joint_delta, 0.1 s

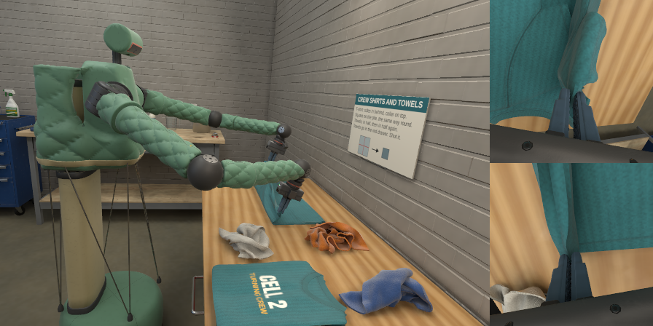R joints 63 41 -72 80 -98 101 -53, 823 -310 866, -34 0 -94, 94 -1 -34, 3. L joints 75 31 -78 73 89 -104 -47, 878 183 965, -34 0 -94, -94 0 34, 7. Torso joints 754. Base. Camera 443 -1503 1387, 16 96 -24, 99 -15 7

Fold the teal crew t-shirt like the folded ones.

R503487497474506510489497 L500475497445491500469501 B500500500
